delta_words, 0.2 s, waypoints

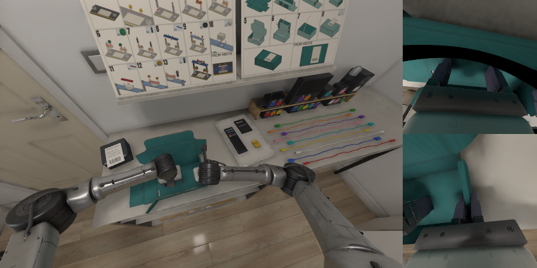R 7 623 233, -11 91 39, 96 0 27, 9. L -136 656 199, 0 100 0, 97 0 26, 70. Base. Head -14 54. Camera 671, 0 81 59, 100 0 0

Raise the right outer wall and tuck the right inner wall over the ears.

R right 3 down 8 near 1 tipaway 2 ccw 1 close 1 L down 12 tipaway 0 B500500500
